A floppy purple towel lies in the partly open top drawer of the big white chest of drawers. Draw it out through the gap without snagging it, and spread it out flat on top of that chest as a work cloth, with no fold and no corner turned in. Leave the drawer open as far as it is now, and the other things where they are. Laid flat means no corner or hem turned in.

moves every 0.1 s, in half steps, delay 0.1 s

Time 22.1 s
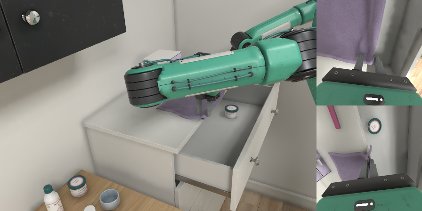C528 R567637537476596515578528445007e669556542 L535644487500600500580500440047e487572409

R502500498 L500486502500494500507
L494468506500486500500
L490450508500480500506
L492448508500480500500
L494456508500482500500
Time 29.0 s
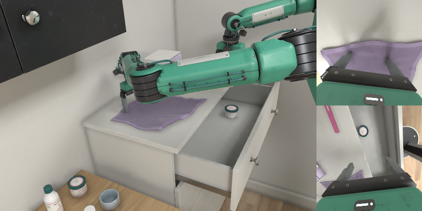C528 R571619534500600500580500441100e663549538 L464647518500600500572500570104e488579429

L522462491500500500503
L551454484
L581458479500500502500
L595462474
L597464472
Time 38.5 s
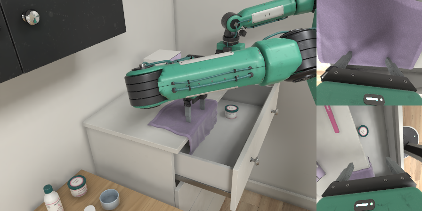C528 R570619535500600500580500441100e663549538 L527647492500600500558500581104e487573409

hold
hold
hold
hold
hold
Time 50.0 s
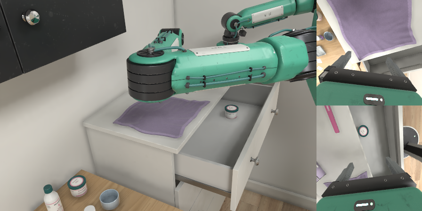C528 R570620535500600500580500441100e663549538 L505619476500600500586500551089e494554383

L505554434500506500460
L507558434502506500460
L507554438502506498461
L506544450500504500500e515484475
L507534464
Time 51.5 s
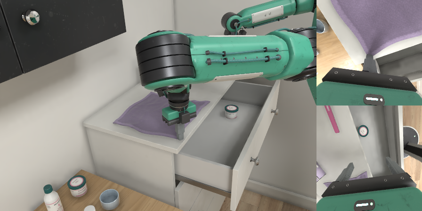C528 R570619535500600500580500441100e663549538 L508647452500600500589500545000e500544372

hold
hold
L502480502498498500510
L500454510498498500532
L497438528500498500500
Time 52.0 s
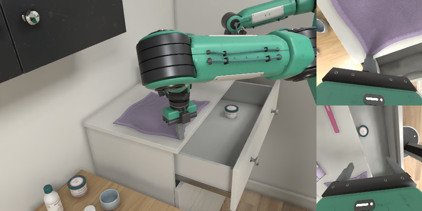C528 R570620535500600500580500441100e663549538 L508644453500600500589500546012e501544371

L496434548500496500540
L495432564500496500535e475538533
L491430572500494500540e472544543
L491432570500494500530
L495440562500496500522
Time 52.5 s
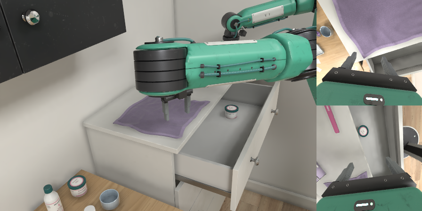C528 R570620535500600500580500441100e663549538 L506624471500600500587500550097e496552379

L496452548500496502500
L499468532
L501482516
L502492504502500500500
L502498498
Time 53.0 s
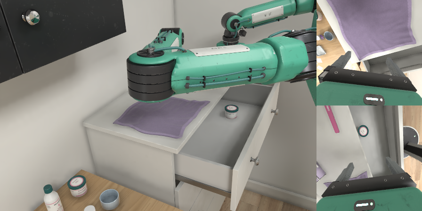C528 R570619535500600500580500441100e663549538 L505617479500600500586500552110e492556386

hold
hold
hold
hold
hold
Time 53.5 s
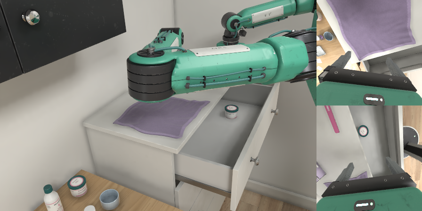C528 R570619535500600500580500441100e663549538 L505617479500600500586500552110e492556386

hold
hold
hold
hold
hold
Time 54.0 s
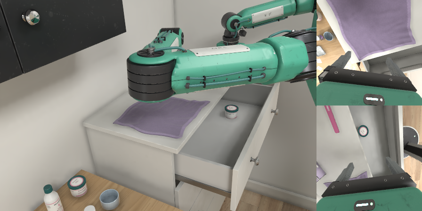C528 R570619535500600500580500441100e663549538 L505617479500600500586500552110e492556386

done
